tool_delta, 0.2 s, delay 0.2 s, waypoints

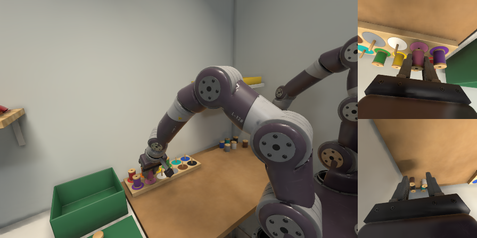R 414 312 781, -19 94 29, -82 1 -57, 44. L -149 384 615, -32 83 45, -83 -1 -56, 29. Base. Camera 1246, -2 25 97, 100 7 0

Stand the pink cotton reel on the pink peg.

R500500500500500500500 L507500510500500500497 B500500500
